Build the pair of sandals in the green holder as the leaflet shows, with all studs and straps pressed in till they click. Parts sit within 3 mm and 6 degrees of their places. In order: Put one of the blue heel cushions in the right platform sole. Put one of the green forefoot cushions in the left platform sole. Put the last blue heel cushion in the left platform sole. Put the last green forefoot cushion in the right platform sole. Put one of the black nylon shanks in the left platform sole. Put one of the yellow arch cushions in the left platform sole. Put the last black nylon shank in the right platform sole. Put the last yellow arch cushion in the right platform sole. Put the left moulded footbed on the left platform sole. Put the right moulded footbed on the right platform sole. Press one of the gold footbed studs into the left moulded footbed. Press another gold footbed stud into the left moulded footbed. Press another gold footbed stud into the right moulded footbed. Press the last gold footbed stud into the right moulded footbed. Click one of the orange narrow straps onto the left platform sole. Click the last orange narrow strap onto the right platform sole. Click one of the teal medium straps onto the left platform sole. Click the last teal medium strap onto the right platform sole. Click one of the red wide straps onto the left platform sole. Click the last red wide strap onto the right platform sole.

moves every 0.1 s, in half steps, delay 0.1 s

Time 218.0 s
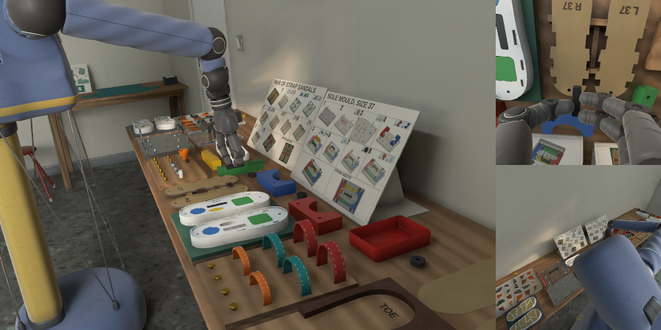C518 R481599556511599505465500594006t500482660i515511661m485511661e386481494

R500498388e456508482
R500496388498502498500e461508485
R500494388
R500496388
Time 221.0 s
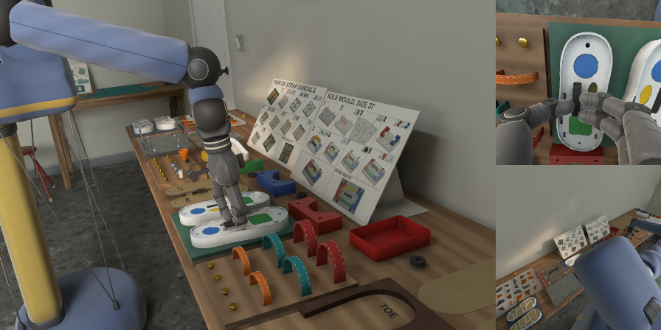C518 R483609481512599504466501594006t500482660i515511661m485511661e370483487

R498508502e520500507
R498504498m500491495
R498500498
R496500503
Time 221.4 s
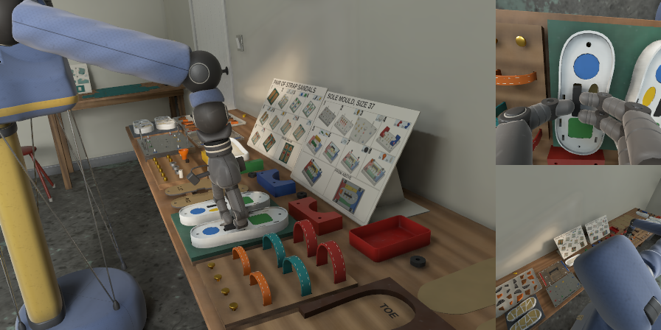C518 R483610481512599504465501594006t500482660i515511661m485511661e371483487

R495500505
R494500503
R494500499
R491500498
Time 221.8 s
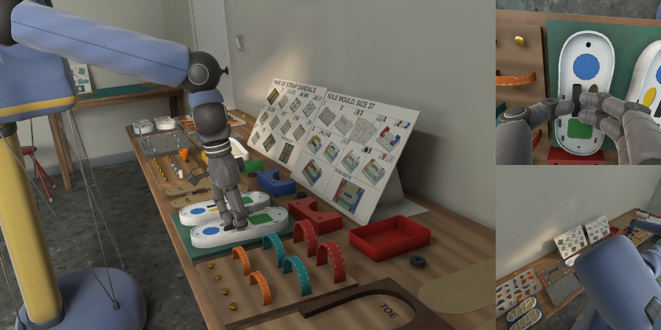C518 R483611481512599504466501594006t500482660i515511661m485511661e371483487

R489500498
R492502499
R498500502
R500500502
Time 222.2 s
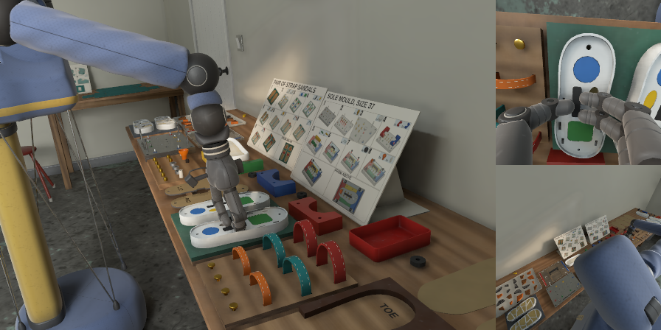C518 R482611481512599504466501594006t500482660i515511661m485511661e370483487

R500502502
R498500502
hold
hold
Rt500508495i500495498m500494497
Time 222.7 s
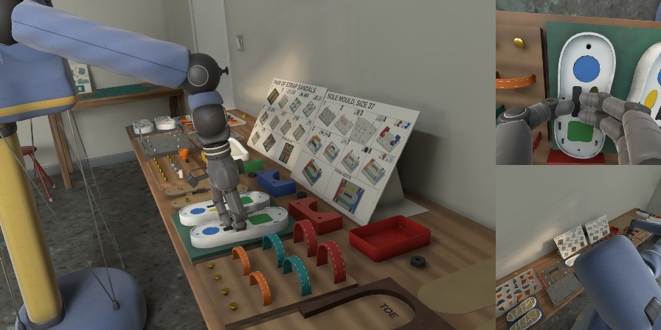C518 R482611481511599504466501594006t500482660i515511661m485511661e371483487

R498496502t500502498i500498499m500498499
Rt500499500i500501500m500501500
Rt500497500i500503500m500503500
Rt500496500i500504500m500504500
Rt500495500i500507500m500506500
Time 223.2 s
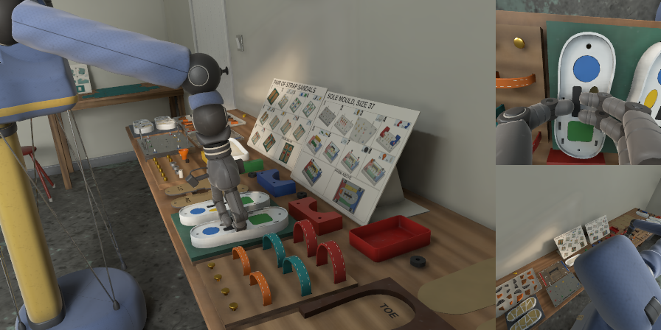C518 R482611481511599504466501594008t500481659i515511660m485511661e371483487

Rt500498500i500509500m500507500
R496496501t500501500m500505500
Ri500503500
Rt500502499
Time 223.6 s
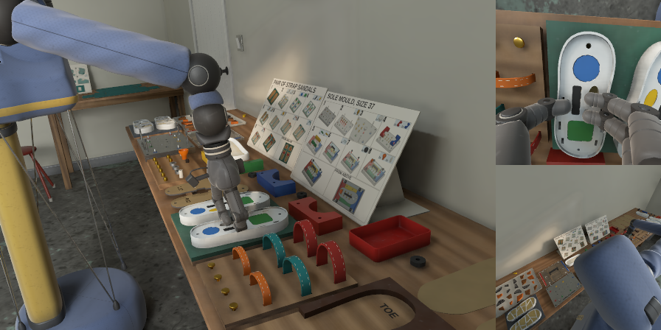C518 R482611481511599504466501594019t500478659i515519660m485518661e371483487

Ri500499500
hold
R496496501
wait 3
R496484501t500492500i500508500m500508499
R496470501t500486500i500514500m500514499
